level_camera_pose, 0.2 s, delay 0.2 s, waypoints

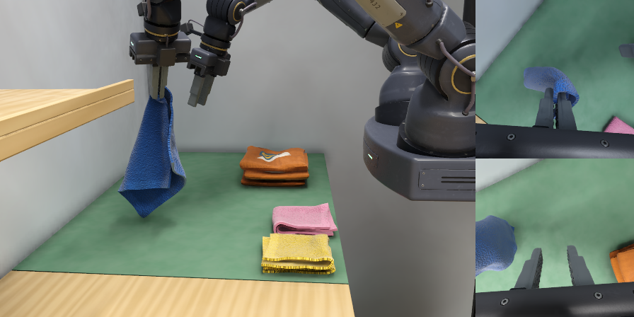R -98 160 1179, -33 94 10, 43 5 90, 32. L -169 121 1039, -17 93 33, 89 0 45, 3. Base. Camera 1192, 0 25 97, 100 2 0
R476540545467594510543505590032 L458530510483593533589500545003 B500500500

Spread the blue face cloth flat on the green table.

R481543543460591511536504593032 L458528508481594528583500556000
